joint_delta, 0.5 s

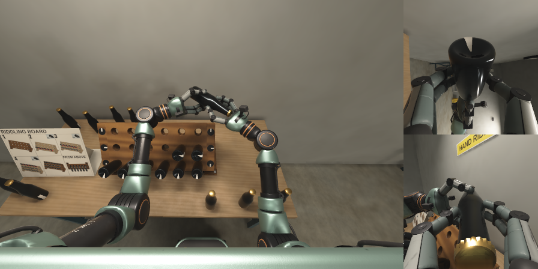R joints 5 -5 108 74 -49 22, 592 -48 466, 68 73 12, 73 -68 4, 42, tips 0 -29 145, 12 30 147, -12 29 146. L joints 24 -5 85 83 -66 103, 628 -7 469, 39 -92 10, -11 6 99, 47, tips 0 32 145, 12 -31 146, -12 -33 147. Torso joints 867. Base. Head 0 52. Camera 131 0 862, 62 0 -79, 0 -100 0

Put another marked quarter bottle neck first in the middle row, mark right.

R432620573585531514514t500490500i500510500m500510500 L536541446549494453485t500466487i500526492m500527492 B500500500 E499500
